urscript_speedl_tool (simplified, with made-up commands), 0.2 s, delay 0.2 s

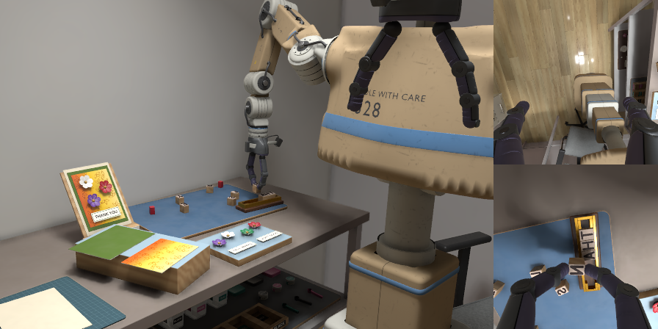R 39 434 1469, 0 100 0, 47 0 -88, 19, tips 0 -17 146, 0 19 146. L 191 75 580, 0 100 0, -68 0 73, 126, tips 0 75 146, 0 -74 147. Base. Camera 511, 1 25 97, 100 -2 0

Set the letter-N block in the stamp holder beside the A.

right: speedl(in_tool([-0.004, 0.005, 0.004, -0.02, -0.04, -0.05]), a=5)
right: rq_move(247)
right: set_thumb([0.000, 0.000, 0.000])
right: set_index([0.000, 0.000, 0.000])
left: speedl(in_tool([-0.001, 0.002, -0.001, 0.00, 0.00, 0.00]), a=5)
left: rq_move(0)
left: set_thumb([0.000, 0.000, 0.000])
left: set_index([0.000, 0.000, 0.000])
set_base([0.000, 0.000, 0.00])
